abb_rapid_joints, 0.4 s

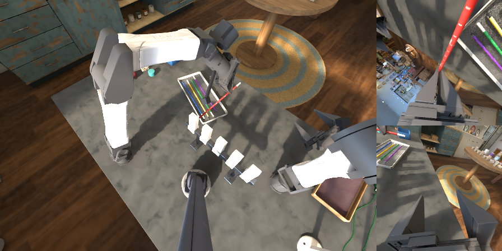R joints -64 -10 149 44 21 56, 280 -360 122, 84 42 -35, 55 -69 48, 75. L joints 44 19 87 37 72 22, 344 -75 137, 19 -63 -76, 52 72 -46, 5. Camera -96 11 627, 47 8 -88, 17 -99 0
T_ROB_R: MoveAbsJ [-64.5,-10.4,149.1,44.4,20.5,56.1], vmax, fine, tool0;
T_ROB_R: g_MoveTo 75.0;
T_ROB_L: MoveAbsJ [44.4,19.1,86.8,36.9,71.7,22.3], vmax, fine, tool0;
T_ROB_L: g_MoveTo 4.9;

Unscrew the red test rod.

T_ROB_L: MoveAbsJ [60.2,32.0,62.9,60.7,113.7,14.8], vmax, fine, tool0;
T_ROB_L: g_MoveTo 0.0;
